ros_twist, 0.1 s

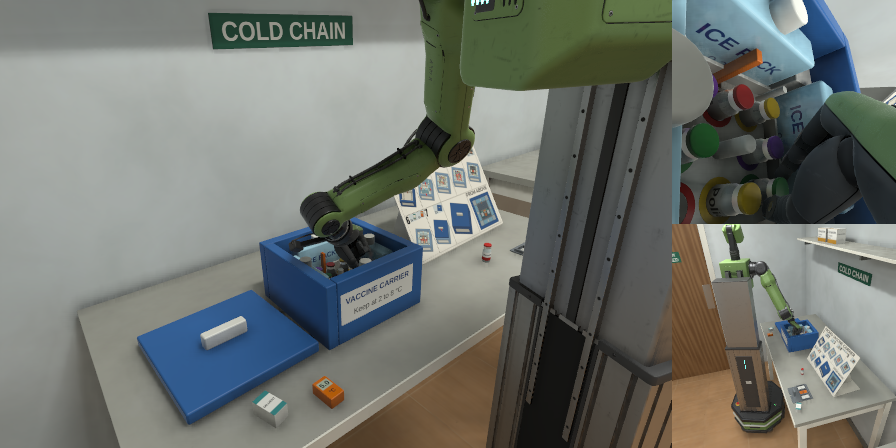R 120 -393 82, -43 16 -89, -37 -93 1, 9, tips 16 29 125, 16 61 126, 7 45 63, -10 43 55. Base. Camera 428 387 548, -28 -88 -39, -95 32 -4

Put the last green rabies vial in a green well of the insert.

twist: {linear: {x: 0.000, y: 0.000, z: 0.000}, angular: {x: 0.00, y: 0.00, z: 0.00}}
gripper: {position: 0.011}
thumb: {thumb_x: 0.000, thumb_y: -0.014, thumb_z: 0.002}
index: {index_x: -0.002, index_y: 0.016, index_z: 0.003}
middle: {middle_x: 0.000, middle_y: 0.000, middle_z: 0.000}
ring: {ring_x: 0.000, ring_y: 0.000, ring_z: 0.000}
cmd_vel: {linear: {x: 0.000, y: 0.000}, angular: {z: 0.00}}
